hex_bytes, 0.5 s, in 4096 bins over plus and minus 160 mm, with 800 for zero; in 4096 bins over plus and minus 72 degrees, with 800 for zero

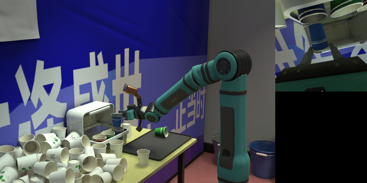R -110 568 1898, -86 17 48, -49 0 -87, 55. Camera 1462, 0 23 97, 100 0 0

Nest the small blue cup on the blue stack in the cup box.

96280281E800800800813
